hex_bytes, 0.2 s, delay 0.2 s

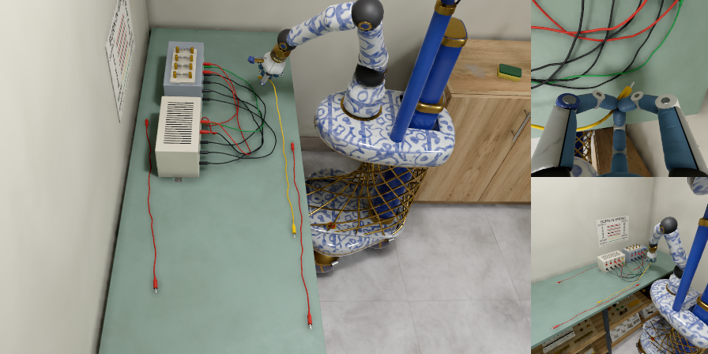R 91 1284 1597, -26 92 30, 35 -20 92, 3, tips 0 -11 132, 6 3 130, -9 5 132. Base. Camera 1397, 6 76 65, 100 -7 0

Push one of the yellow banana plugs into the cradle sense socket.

9028BD88D87D8CE656FFF80080C7FD800800800800800800800800800
